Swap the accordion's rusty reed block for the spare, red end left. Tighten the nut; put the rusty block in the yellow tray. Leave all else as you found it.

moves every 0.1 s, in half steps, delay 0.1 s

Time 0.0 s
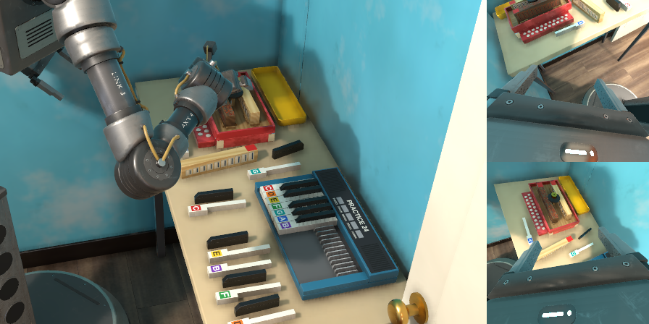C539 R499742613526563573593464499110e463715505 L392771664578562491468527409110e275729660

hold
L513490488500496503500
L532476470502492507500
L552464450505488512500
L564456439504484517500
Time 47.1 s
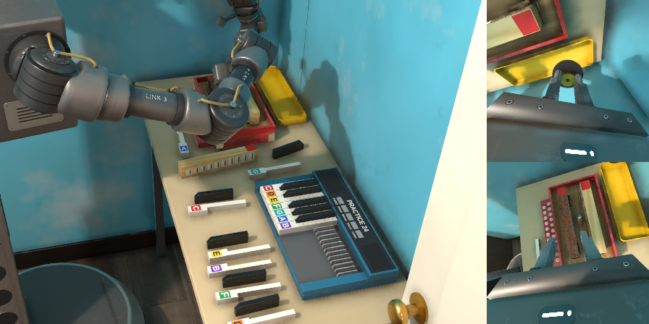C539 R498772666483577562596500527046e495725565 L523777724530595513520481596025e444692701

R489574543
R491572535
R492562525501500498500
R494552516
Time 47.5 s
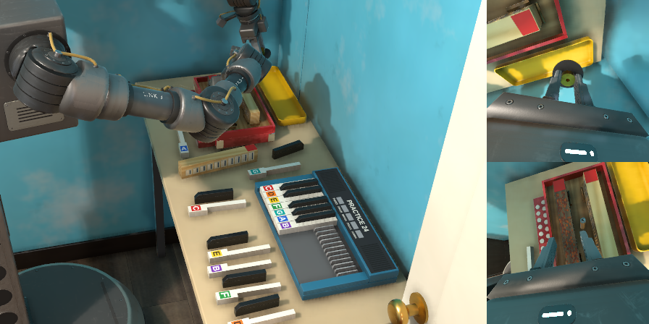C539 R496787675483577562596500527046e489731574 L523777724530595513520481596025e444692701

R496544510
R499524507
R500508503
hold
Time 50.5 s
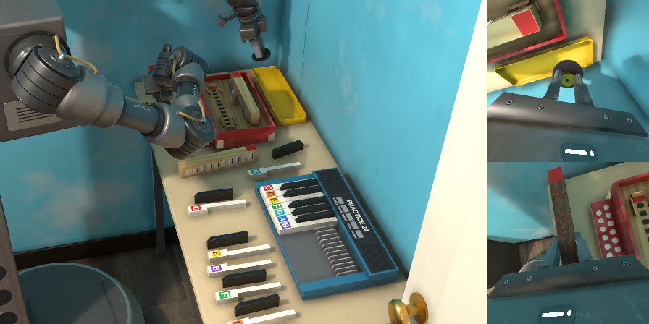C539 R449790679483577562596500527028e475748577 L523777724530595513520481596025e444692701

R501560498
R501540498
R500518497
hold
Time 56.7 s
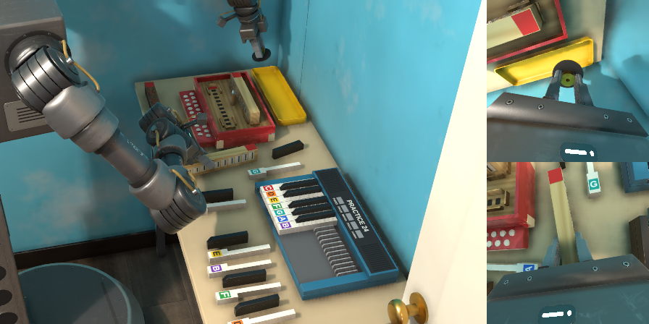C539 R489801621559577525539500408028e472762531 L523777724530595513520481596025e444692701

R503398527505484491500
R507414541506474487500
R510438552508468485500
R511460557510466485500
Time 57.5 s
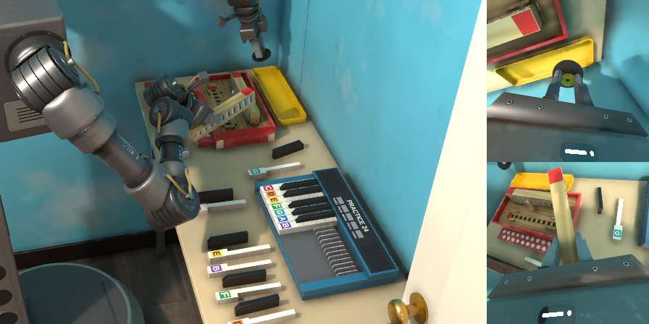C539 R491776637555565552569500427028e470764535 L523777724530595513520481596025e444692701

R507492556514464491500e525478496
R505494555512462492500
R505494555512462492500
R504496554510462495500
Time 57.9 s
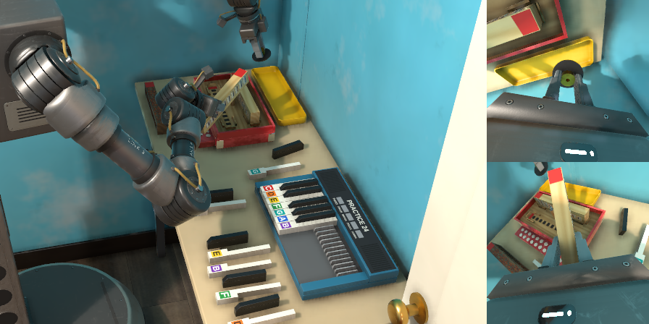C539 R492775649544556571585500447028e476759535 L523777724530595513520481596025e444692701

R504496554508462497500
R504498554506460500500
R503500551502460501500
R503502548496462502500
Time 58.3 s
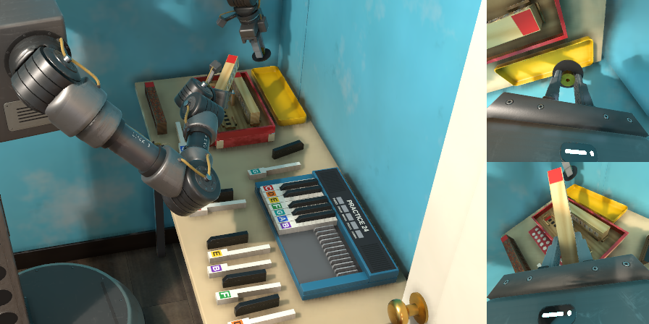C539 R493774660524550583596500472028e481753539 L523777724530595513520481596025e444692701

R503504545489462501500
R504508535483466501500
R503508530477468501500
R503512524474472499500
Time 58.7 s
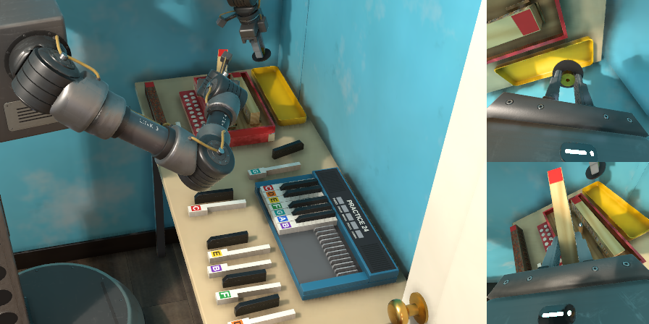C539 R494776670499558582600500501028e490740553 L523777724530595513520481596025e444692701

R504516522471472496500
R506530521473474495500
R507540519476476495500
R505548512483484495500
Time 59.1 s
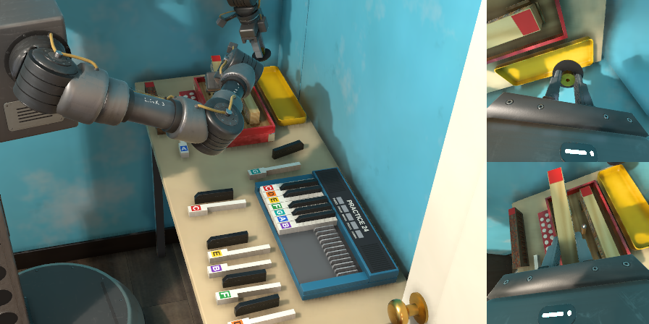C539 R495779674487571569598500519028e493730566 L523777724530595513520481596025e444692701

R503544505491492498500
R501528498
R500510497
hold
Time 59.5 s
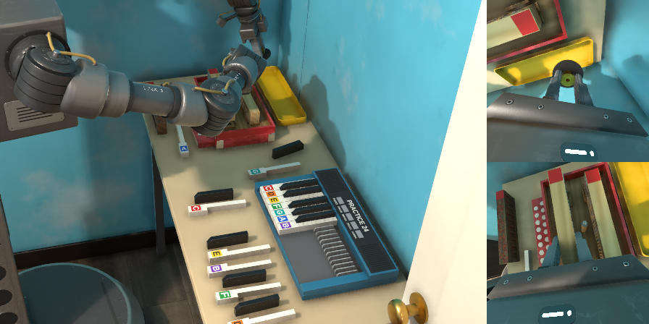C539 R495788676483577562596500527028e490727575 L523777724530595513520481596025e444692701

hold
hold
R500510500
R500522500
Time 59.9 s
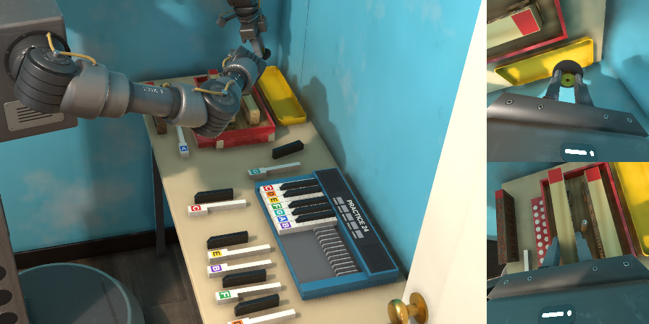C539 R495788676483577562596500527028e490727574 L523777724530595513520481596025e444692701

R499528502
R499522502
R497512500
hold
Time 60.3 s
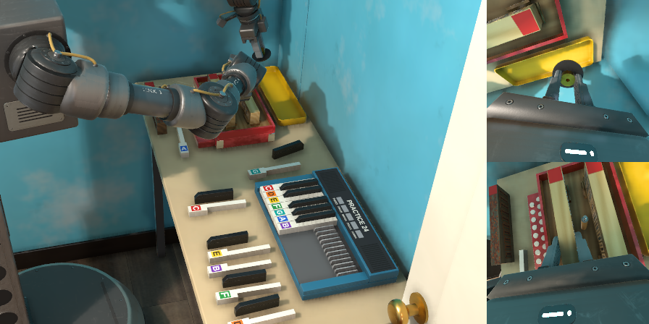C539 R496793676483576563596500527028e489729575 L523777724530595513520481596025e444692701

R499504502
hold
L500500500
R500504500500500500518
hold
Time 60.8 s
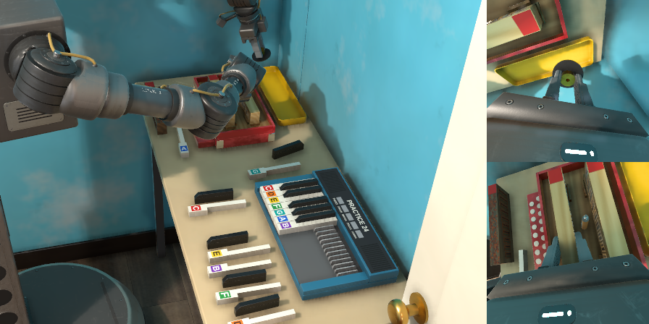C539 R495793676483576562596500527028e489729575 L523777724530595513520481596025e444692701

hold
hold
R500500500
hold
R501484496
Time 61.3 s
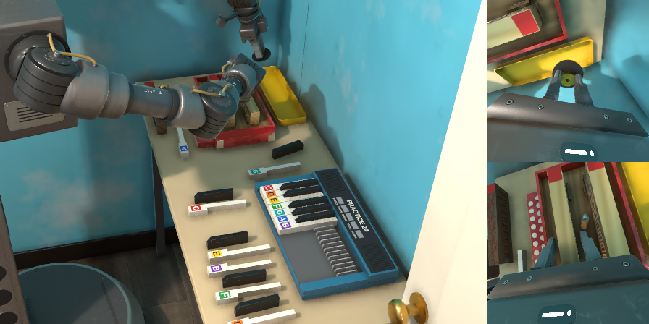C539 R495794676483576562596500527046e489729576 L523777724530595513520481596025e444692701

R502458489
R489438482 L490500484497500503500
R462438477 L476500455496500510500
R431452479 L462498425494502516500
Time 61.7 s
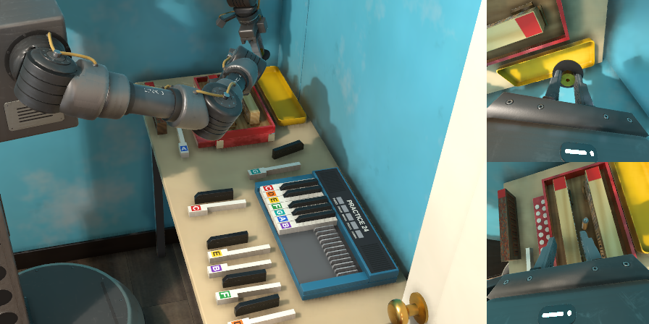C539 R493784673483576562596500527046e492727570 L521777720527596511520483596025e444690702

R407472482 L451498404492504522500
R394488484e486536485 L446500397490502523500
R389494487 L443502395490502523500
R390494489 L445502399490502523500
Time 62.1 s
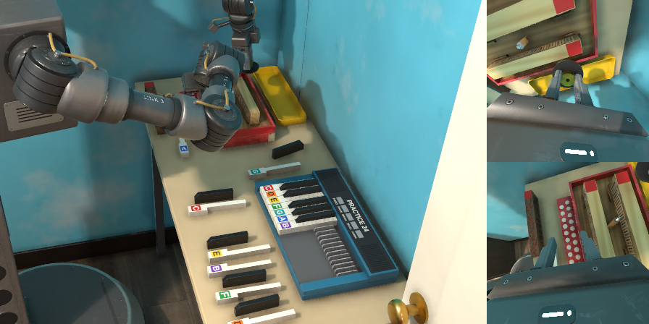C539 R475780670483576562596500526046e492731566 L512777703515599506523490597025e444687701

R390492489 L450504403490502523500
R401494488 L459514422493500517500
R421496490 L474528451495500512500
R450498493 L489530479
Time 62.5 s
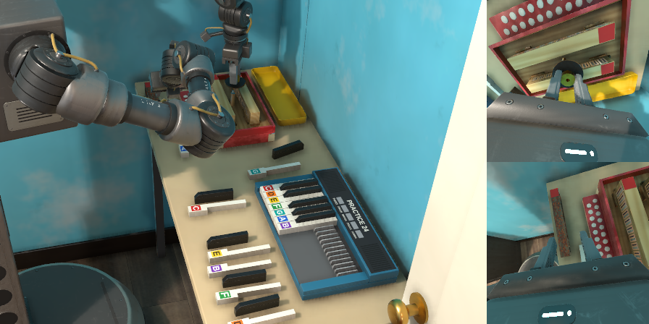C539 R455779668483576562596500526046e488737568 L503779686502600501525499597025e446686697

R477498499
hold
hold
hold
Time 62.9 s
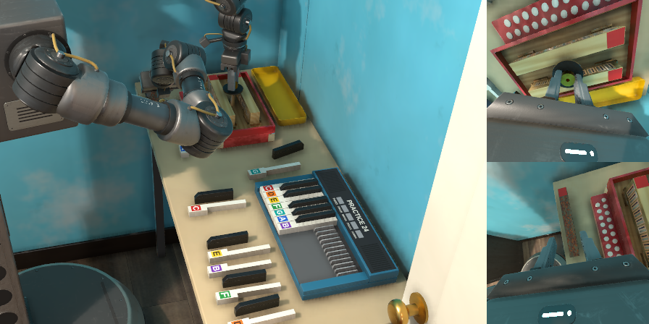C539 R450778667483576562596500527046e486738569 L502783684500600500525500597025e447689695

hold
L500500500
R502502501
hold
hold
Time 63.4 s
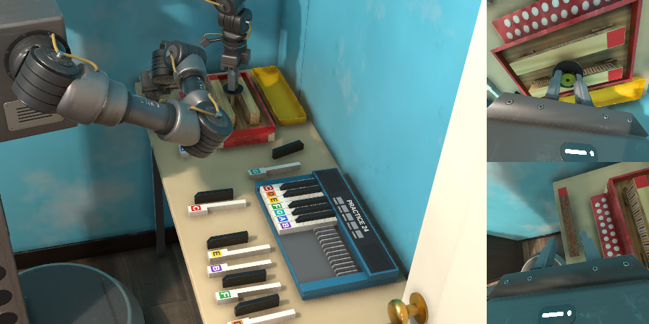C539 R450779667483576562596500527046e486738569 L502783684500600500525500597025e447689696

hold
L499504502
L499508502
L499512502
L500510500
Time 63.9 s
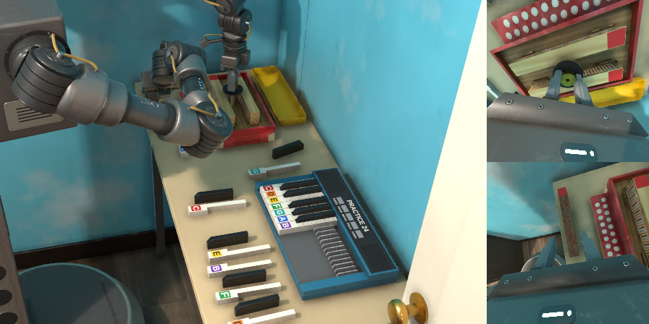C539 R450779667483576562596500527046e486738569 L502784684500600500525500597025e447690695

hold
L500502500
hold
hold
L500500500500544500500
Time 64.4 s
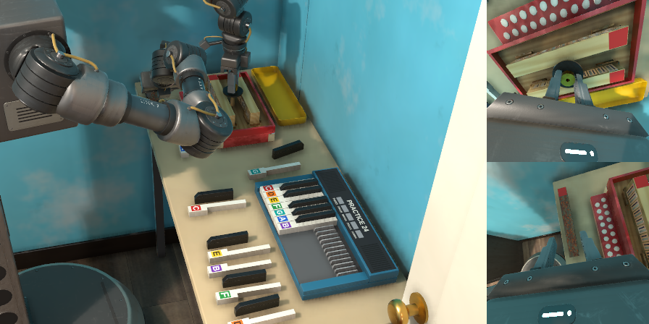C539 R450779667483576562596500527046e486738569 L502785684500600500525500597025e447691695

L500500500500586500500e502478494
L500500500500608500500
L500500500500610500500
L500500500500612500500e501494498
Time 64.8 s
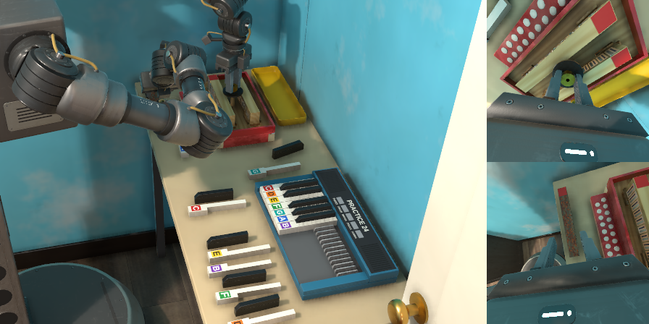C539 R450779667483576562596500527046e486738569 L502785684500600500567500574025e447688694

L500500500500610500500e499506502
L500500500500610500500e500508503
L500500500500610500500
L500500500500612500500e503498500
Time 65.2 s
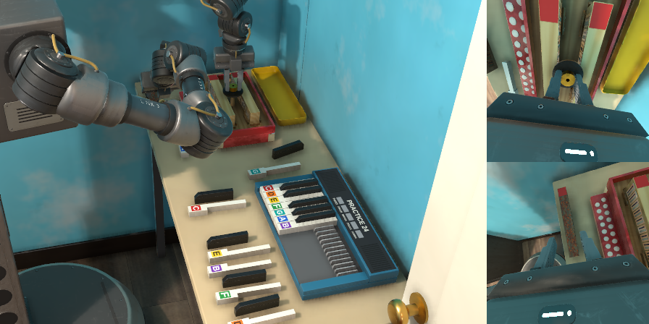C539 R450779667483576562596500527046e486738569 L502785684500600500600500506025e447687694

L500500500500612500500e500502500
L500500500500610500500e500506503
L500500500500612500500e502504501
L500500500500610500500
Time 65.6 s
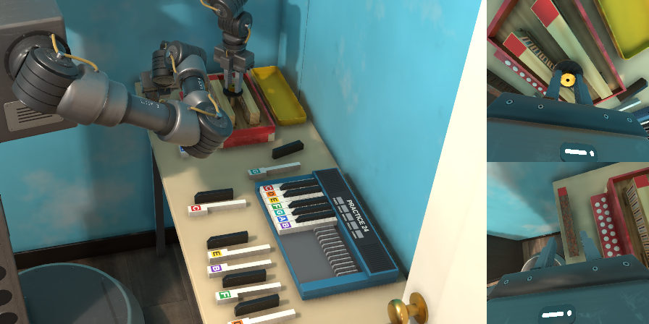C539 R450779667483576562596500527046e486738569 L503785684500600500575500433025e447687694

L500500500500610500500e501496498
L501500498500610500500e501500498
L501500498500610500500e501500498
L501500498500610500500e503504500
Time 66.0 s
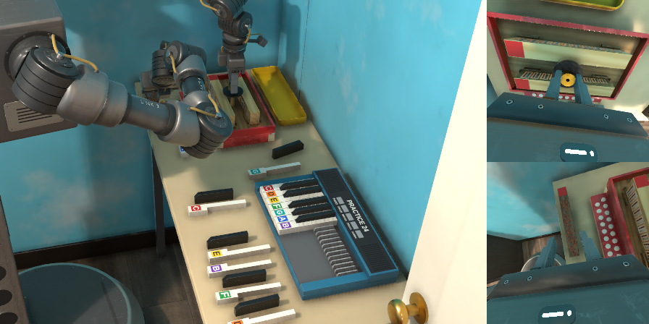C539 R450779667483576562596500527046e486738569 L503785684500600500506500400025e448687694

L501500498500610500500
L500500500500612500500e498498499
L500500500500612500500e499504502
L500500500500610500500e500504503
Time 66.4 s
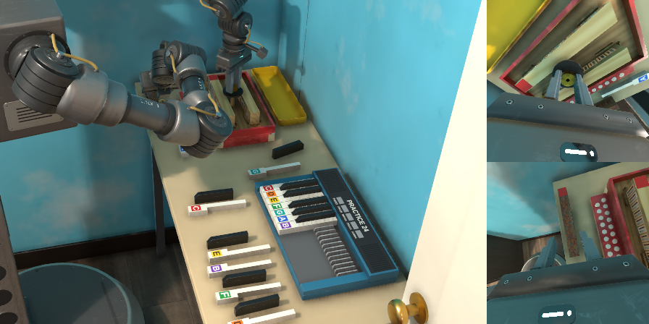C539 R450779667483576562596500527046e486738569 L503785684500600500434500425025e448686693

L500500500500610500500
L500500500500612500500
L500500500500604500500
L500500500500568500500
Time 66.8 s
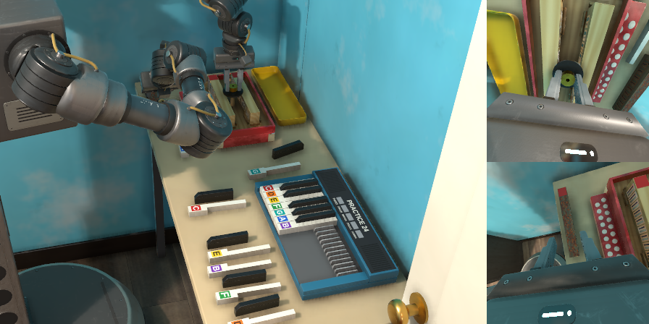C539 R450779667483576562596500527046e486738569 L502785684500600500400500503025e448684692

L500500500500528500500
hold
hold
L501500498500500500511
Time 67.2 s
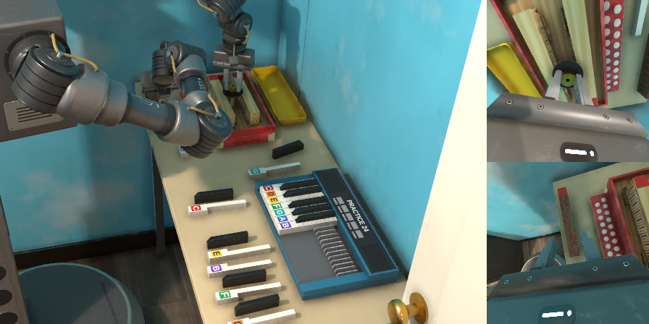C539 R450779667483576562596500527046e486738569 L502785684500600500403500524025e448683692

hold
hold
hold
L498500499500492500500
L497500500500456500500
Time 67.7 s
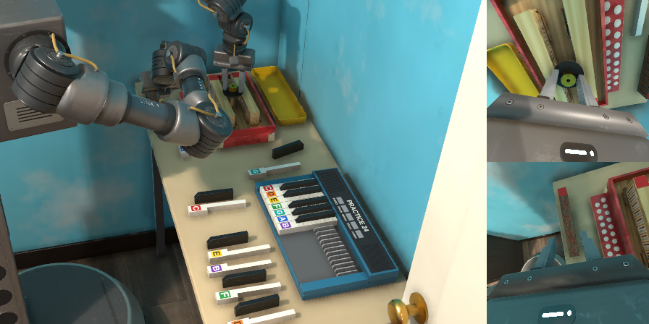C539 R450779667483576562596500527046e486738569 L503785684500600500403500523036e448683692

L499500502500416500500
L500500500500394500500
L500500500500388500500
L499500502500388500500
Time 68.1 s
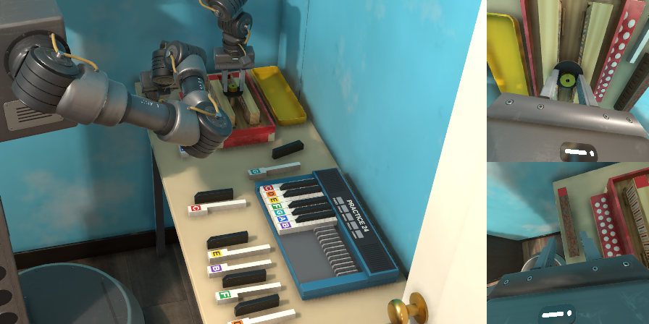C539 R450779667483576562596500527046e486738569 L503785684500600500403500476036e448686693

L500500500500390500500
L500500500500390500500
L500500500500388500500
L500500500500388500500
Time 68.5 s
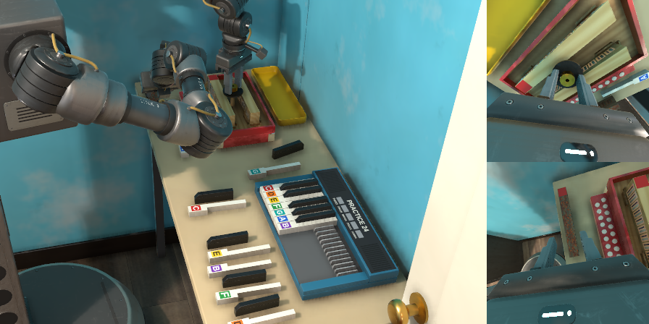C539 R450779667483576562596500527046e486738569 L503785684500600500448500414036e447691695

L500500500500390500500
L500500500500390500500e500506500
L500500500500388500500e500498500
L498500499500388500500e502496501
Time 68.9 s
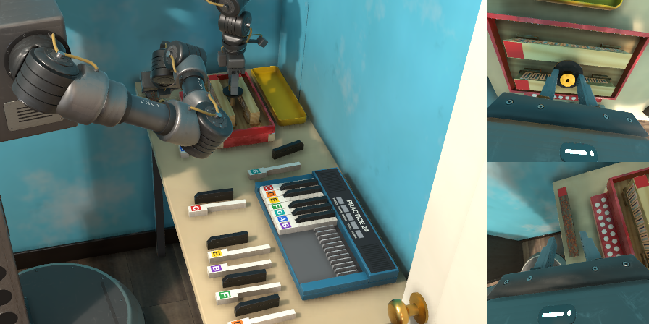C539 R450779667483576562596500527046e486738569 L503785684500600500524500403036e446695696

L500500497500388500500e501498498
L500498500500390500500e500498500
L500498500500390500500e504496498
L500500500500388500500
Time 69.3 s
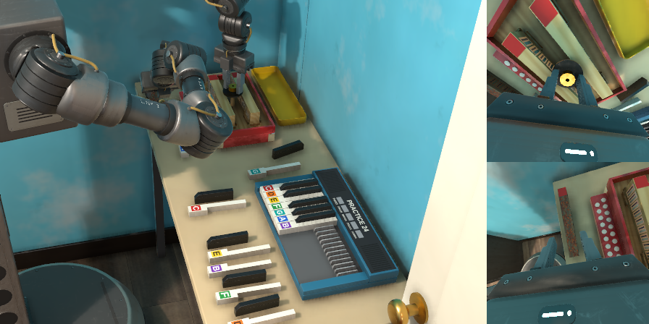C539 R450779667483576562596500527046e486738569 L503785684500600500586500448036e447694696

L500500500500390500500e504502498
L499502502500390500500e500496500
L500500500500388500500
L498498499500388500500e503500500
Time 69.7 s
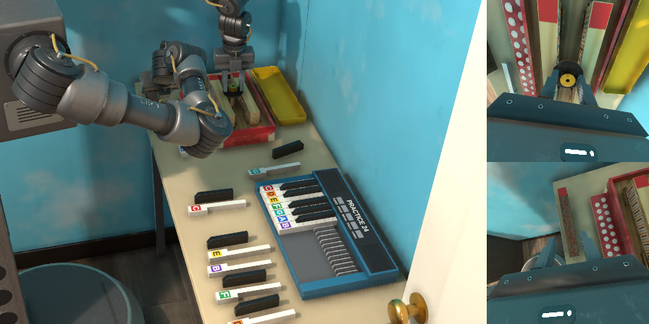C539 R450779667483576562596500527046e486738569 L503785684500600500597500524036e447694696

L500500500500390500500e503494497
L500500500500390500500e501494498
L500500500500388500500
L499500502500388500500e499504502
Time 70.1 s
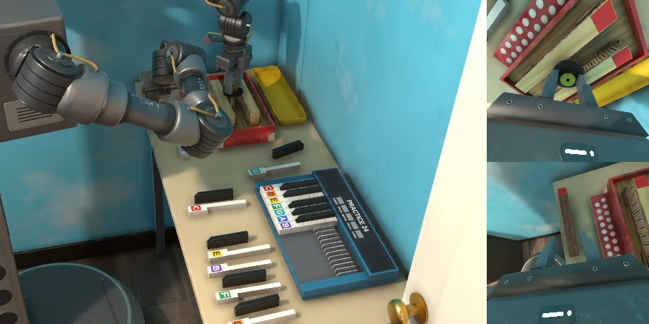C539 R450779667483576562596500527046e486738569 L503785684500600500552500586036e447694695

L500500500500388500500e498498499
L500498500500388500500e501500498
L500498497500396500500
L498500499500432500500
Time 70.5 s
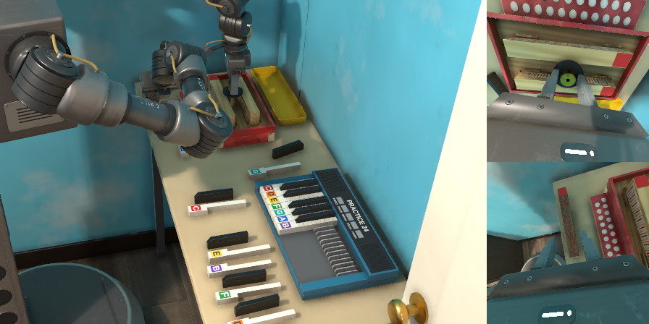C539 R450779667483576562596500527046e486738569 L503785684500600500466500594036e447696695

hold
hold
L500500500500500500464
hold
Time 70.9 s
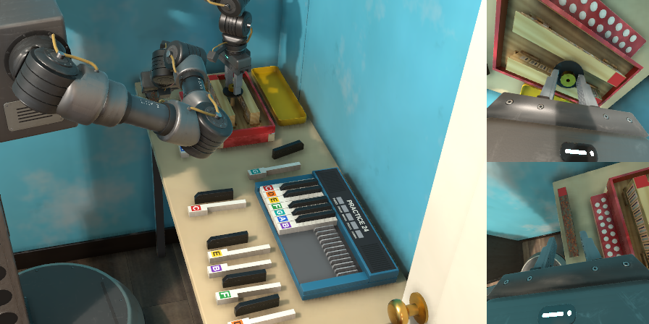C539 R450779668483576562596500527046e486738569 L503785684500600500448500585036e447696695

hold
hold
L500498500500508500500
L500498500500544500500
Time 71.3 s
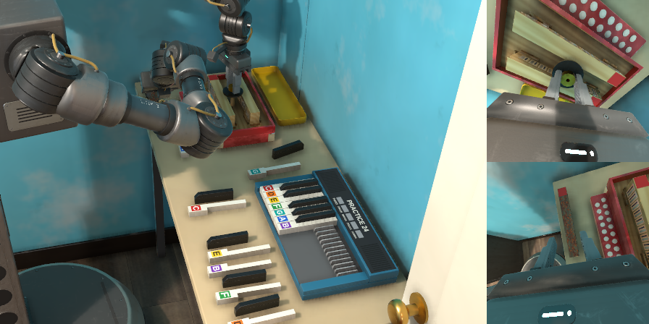C539 R450779667483576562596500527046e486738569 L503785684500600500448500585025e447696695

L500498500500582500500e500480500
L500498500500604500500
L500498500500610500500
L500498500500610500500
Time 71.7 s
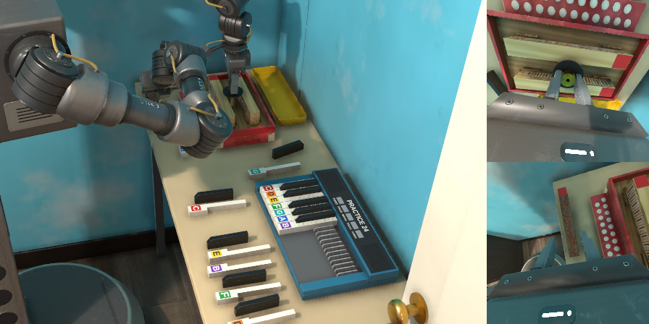C539 R450779667483576562596500527046e486738569 L503785684500600500493500600025e447694695

L500498500500610500500e502468494
L500500500500610500500
L500500500500610500500e504480495
L500500500500610500500e500496500
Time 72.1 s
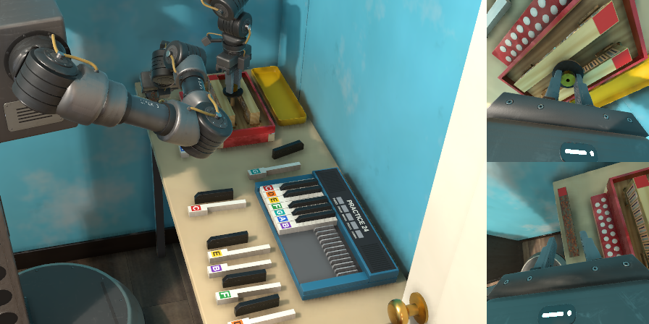C539 R450779667483576562596500527046e486738569 L503785684500600500565500576025e447688694

L500498500500610500500
L500498500500610500500e502498501
L500500500500612500500e500500500
L500500500500610500500e500500500
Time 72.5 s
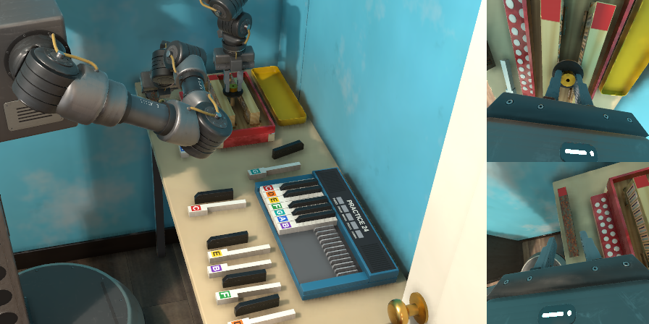C539 R450779667483576562596500527046e486738569 L503785684500600500600500508025e448687694

L500500500500610500500e502504501
L500500500500610500500
L500498500500610500500e502500501
L500500500500610500500e498504499
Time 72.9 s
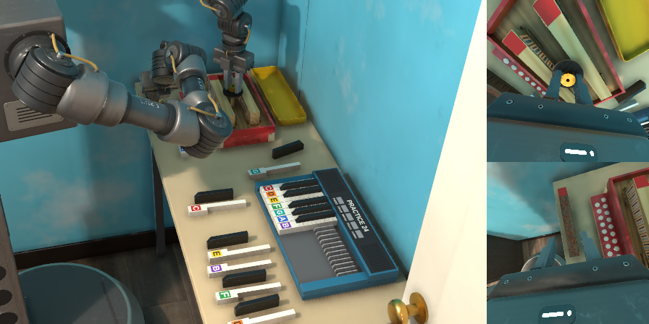C539 R450779668483576562596500527046e486738569 L502785684500600500577500436025e447687694

L500500500500610500500e498502499
L500498500500610500500e501498498
L500498500500610500500e501498498
L500498500500610500500e503498500
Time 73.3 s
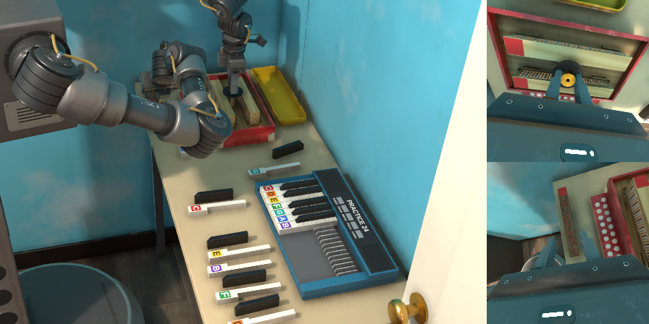C539 R450779667483576562596500527046e486739569 L502785684500600500510500401025e447687694

L500500500500610500500e503504500
L500500500500612500500e503502500
L500500500500612500500e503500500
L501500498500610500500e503500497
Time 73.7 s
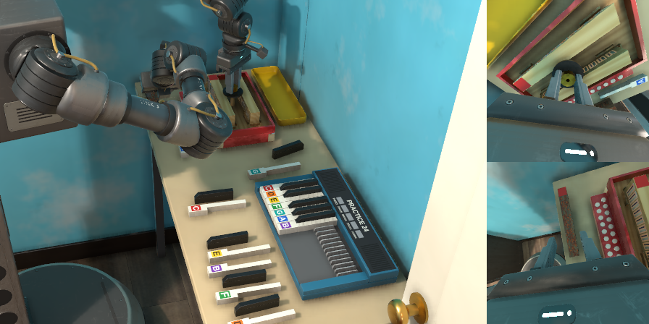C539 R450779667483576562596500527046e486739569 L502786684500600500437500422025e448687694

L501498498500610500500e501502498
L501500498500610500500
L500500500500604500500
L500498500500568500500
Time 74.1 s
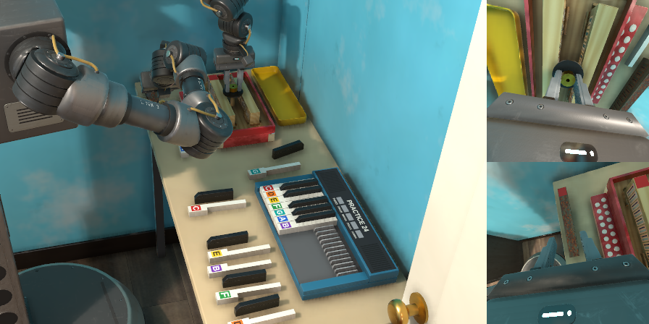C539 R450779668483576562596500527046e486739569 L502786684500600500400500498025e448686693

hold
hold
hold
hold
